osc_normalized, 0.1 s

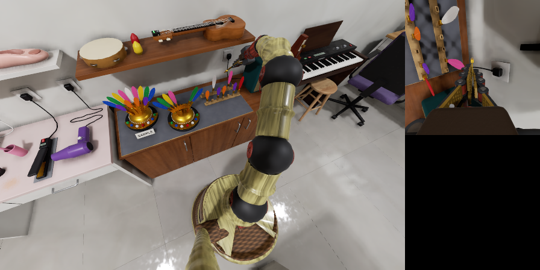R 849 -315 245, 65 10 -75, 75 6 66, 2. Base. Camera 44 167 809, 49 -15 -86, -29 -96 0

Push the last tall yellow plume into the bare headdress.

[-0.049, 0.119, 0.062, 0.028, -0.002, 0.010, 1.00, 0.000, 0.000, 0.000]
